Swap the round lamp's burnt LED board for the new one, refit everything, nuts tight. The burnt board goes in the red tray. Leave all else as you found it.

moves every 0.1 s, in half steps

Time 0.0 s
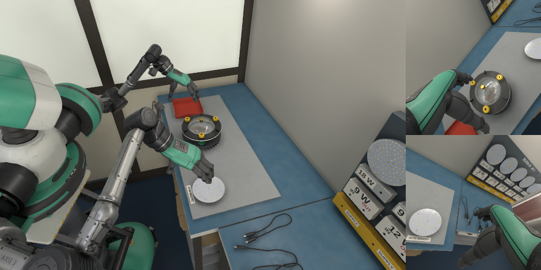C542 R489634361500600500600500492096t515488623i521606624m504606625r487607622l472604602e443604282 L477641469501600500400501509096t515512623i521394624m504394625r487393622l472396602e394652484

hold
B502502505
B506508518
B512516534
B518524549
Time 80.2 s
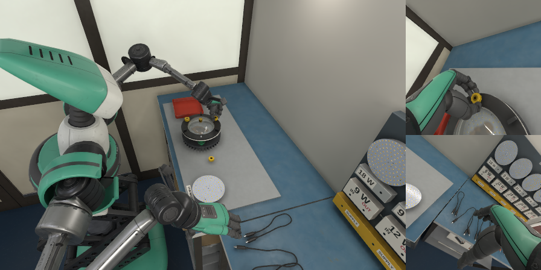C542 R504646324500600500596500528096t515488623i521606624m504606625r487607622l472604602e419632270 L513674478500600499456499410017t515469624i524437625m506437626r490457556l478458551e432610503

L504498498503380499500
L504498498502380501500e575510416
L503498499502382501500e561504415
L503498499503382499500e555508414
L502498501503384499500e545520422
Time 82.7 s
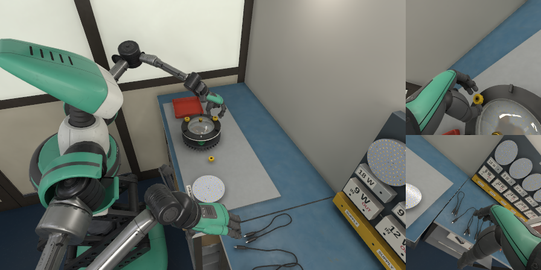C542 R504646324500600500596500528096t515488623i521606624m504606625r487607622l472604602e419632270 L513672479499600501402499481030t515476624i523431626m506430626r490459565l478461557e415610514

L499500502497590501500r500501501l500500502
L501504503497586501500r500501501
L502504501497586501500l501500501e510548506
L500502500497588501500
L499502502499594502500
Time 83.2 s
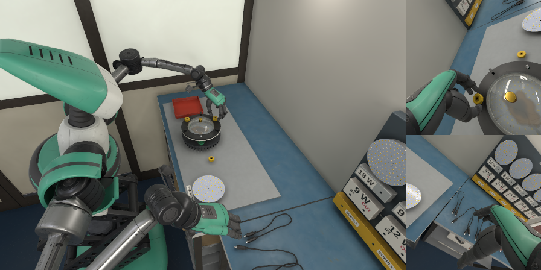C542 R504647324500600500596500527096t515488623i521606624m504606625r487607622l472604602e418632270 L513672479500600501419500559030t515476624i523431626m506430626r490460566l479461559e415620516

L500498500499606502500
L501500498499616502500
L501504498497620501500e604516433
L500508500499620502500
L500508500502620501500
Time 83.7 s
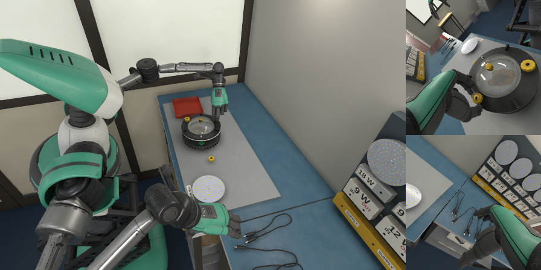C542 R504646324500600500596500527096t515488623i521606624m504606625r487607622l472604602e419632270 L513673479501600500511500599030t515476624i523430626m506430626r490460566l479461559e438626502

L499504497501606503500
L498500496501562503500
Li501498500
hold
hold
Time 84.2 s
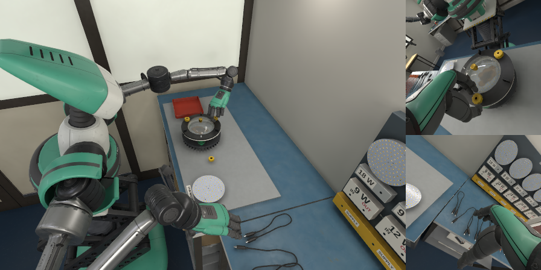C542 R504646323500600500596500528096t515488623i521606624m504606625r487607622l472604602e419632270 L513673479500600499557501582029t515476624i523433625m506430626r490460566l479461559e450627488

Lt500497500i501501501m500505500
L500502500502498501500t500495500i500502501m500506500
L499502502502496501500i500503500m500506499
L499502502501486498500t500496500i500505500m500506499e488494521
L499502502501448498500t500501500i500505500m500501500
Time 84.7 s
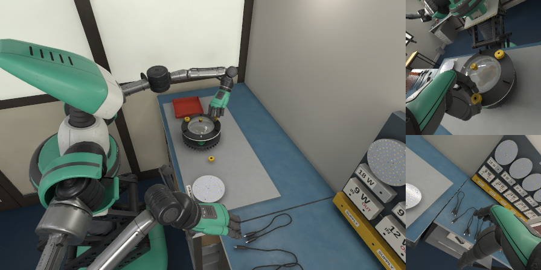C542 R504647323500600500596500528096t515488623i521606624m504606625r487607622l472604602e419632270 L513674479500600500553500585020t515472624i524436625m506436625r490460566l479461559e449627489

L497500505501406498500t500499500i500499500e421496600
L497500505501384498500t501493499i499501499m500502499r500500499l500500499
L497500505499380497500t501488497i499504498m500506497r500500497l500500497e391492591
L496500502499382497500t501487496i499507498m500509497
L497500501499386497500m500509497r500500497l501500497e405476551
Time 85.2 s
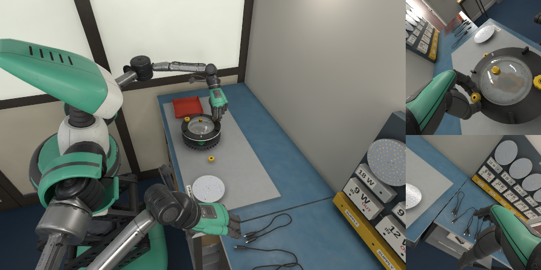C542 R504646323500600500596500527096t515488623i521606624m504606625r487607622l472604602e419632270 L513674479499600501469499595018t515468624i524436625m506435626r490460564l479461557e424625512

L497500501499396497500r500500497l501499498
L497498501499406497500l501499498e445464519
L497500501499412497500t501490497r500500497l500500498
L498500499501414498500l500500498
L498498499501416498500r500499497l500500498
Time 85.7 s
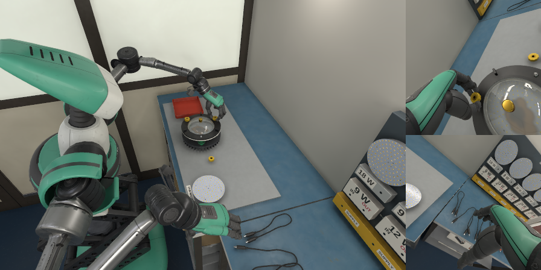C542 R504647323500600500596500527096t515488623i521606624m504606625r487607622l472604602e419632270 L513674479500600500404500527017t516468624i524436625m506435626r490460559l479460554e412617517

L498498499501412498500e514486492
L498498499501404498500
L498498499501396498500t500490497r499499499l500499499
L499498497502390501500e574468453
L501498498502384501500
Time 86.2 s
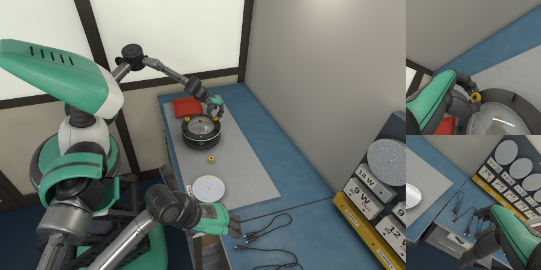C542 R504646324500600500596500528096t515488623i521606624m504606625r487607622l472604602e419632270 L513674478500600499419499441017t516468624i524436625m506435626r490459557l479459552e422611511

L501496498503380499500r500499499l500499499
L501496498503380499500e589496427
L503496499503380499500
L503496499502382501500e575510419
L500498500502382501500e564502415
